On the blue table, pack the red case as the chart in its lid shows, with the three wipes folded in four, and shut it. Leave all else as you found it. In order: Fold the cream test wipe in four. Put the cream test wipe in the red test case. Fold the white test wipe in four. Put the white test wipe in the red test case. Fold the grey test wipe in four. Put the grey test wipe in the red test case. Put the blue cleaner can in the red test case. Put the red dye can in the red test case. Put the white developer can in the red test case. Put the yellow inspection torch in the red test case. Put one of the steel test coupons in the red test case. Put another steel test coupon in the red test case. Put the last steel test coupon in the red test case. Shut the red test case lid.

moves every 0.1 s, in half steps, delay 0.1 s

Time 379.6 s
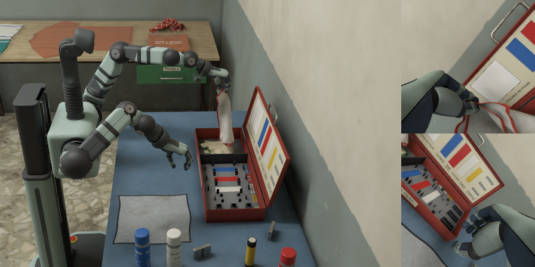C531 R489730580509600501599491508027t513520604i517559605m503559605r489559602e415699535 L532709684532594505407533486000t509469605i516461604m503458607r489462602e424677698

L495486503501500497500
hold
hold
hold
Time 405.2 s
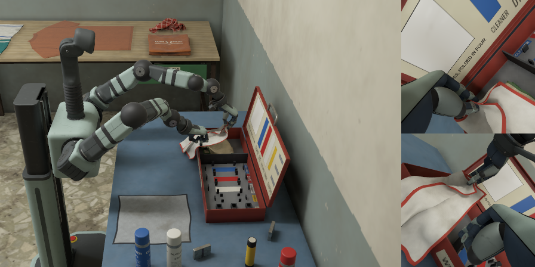C531 R508760661519598507591479535000t518537567i514540605m505537563r492534556e449690592 L537755687490599499401490492000t508469605i516461604m503458608r489462602e446696699

hold
R496498502
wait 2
R494494511
R494488525
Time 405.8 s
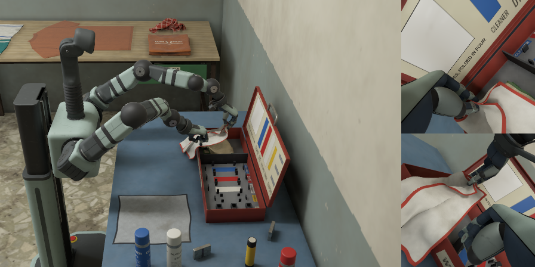C531 R508760662519598507591479535000t518537567i514540605m505537563r492534556e449690592 L537755687490599500401490492000t508469605i516461604m503458608r489462602e446696699

R493486532500498500500
R492488535e505506524
R491490537502498499500
R491494542502496499500
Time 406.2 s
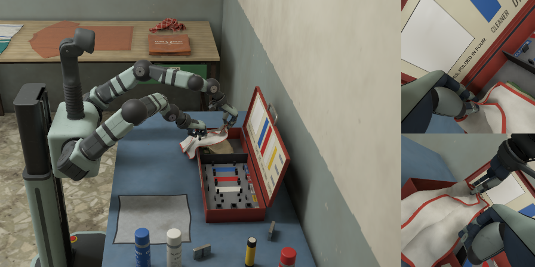C531 R506757669519598508591479536000t518537567i514540605m505537563r492534556e449690597 L537755687490599499401490492000t508469605i516461604m503458608r489462602e446696699

R491498546
R489500552500498500500
R489502552500496500500
R493504547
